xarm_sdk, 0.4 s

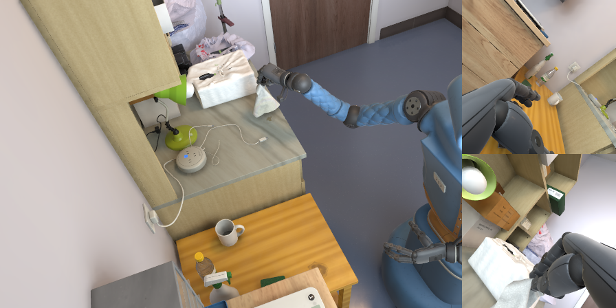R 563 -707 926, 30 -60 -74, 34 -66 67, 0, tips 16 41 124, 24 52 125, 6 52 125, -13 48 121. L 355 20 705, 32 -94 -13, -94 -33 12, 96, tips 17 13 122, 29 -106 124, 6 -107 125, -18 -107 121. Camera 857 520 1914, -5 -67 -74, -94 28 -19
right.set_servo_cartesian([563.1, -706.7, 925.8, 138.0, 0.0, 26.9])
right.set_gripper_position(0)
right.move_thumb(15.5, 40.6, 124.3)
right.move_index(23.9, 52.1, 125.4)
right.move_middle(5.6, 52.1, 125.0)
right.move_ring(-12.7, 47.9, 120.5)
left.set_servo_cartesian([354.7, 19.9, 704.9, 137.4, -79.7, -28.3])
left.set_gripper_position(850)
left.move_thumb(16.8, 12.6, 122.0)
left.move_index(29.1, -105.9, 123.5)
left.move_middle(5.6, -106.9, 124.6)
left.move_ring(-18.0, -107.0, 121.0)

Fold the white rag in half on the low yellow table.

right.set_servo_cartesian([556.5, -667.7, 873.4, 140.3, 0.0, 26.0])
right.move_thumb(19.5, 64.8, 114.5)
right.move_index(23.0, 36.7, 119.5)
right.move_middle(5.6, 45.8, 121.4)
right.move_ring(-12.2, 47.9, 120.5)
left.set_servo_cartesian([354.6, 19.9, 704.9, 137.2, -79.7, -28.1])
